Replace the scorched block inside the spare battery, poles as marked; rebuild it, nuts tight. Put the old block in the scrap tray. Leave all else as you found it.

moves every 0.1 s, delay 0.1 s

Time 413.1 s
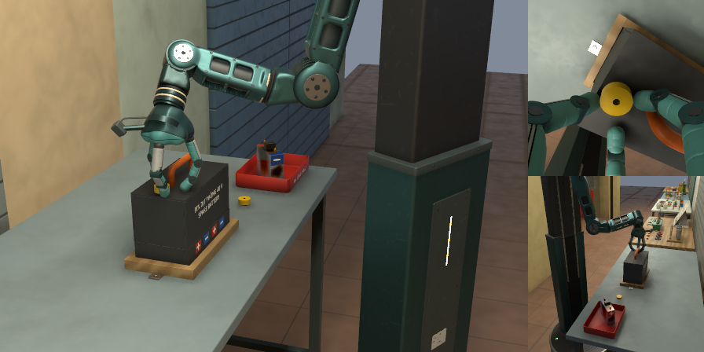C520 R455623574500600499532500595037t500473653i523513652m477513653e525577594

R475500508i499500500
R471500508
R481501499t500507498
R496500486t500506499
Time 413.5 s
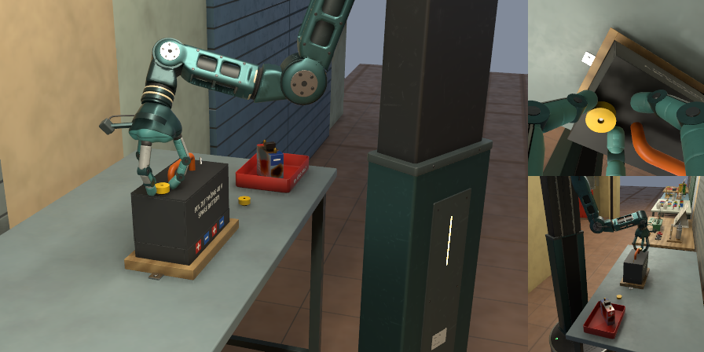C520 R446624574501600500532500595036t500473652i522513652m477513653e517575594

R506499477t500501500
R508499472
R503500478
Rt500499500m503498499
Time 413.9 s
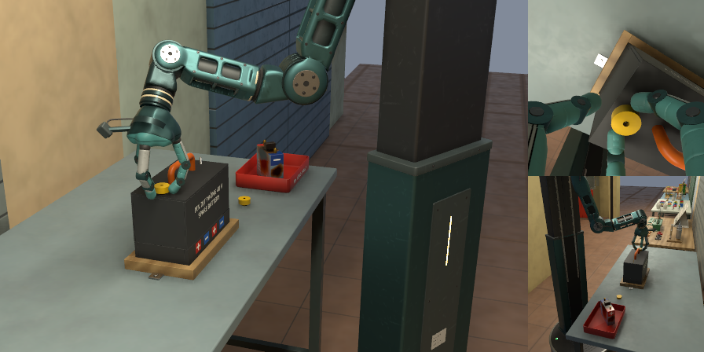C520 R448623566500600500532500595036t500474652i522513652m477513653e518576592

R498501500m501500499
hold
R504499505
R517499514
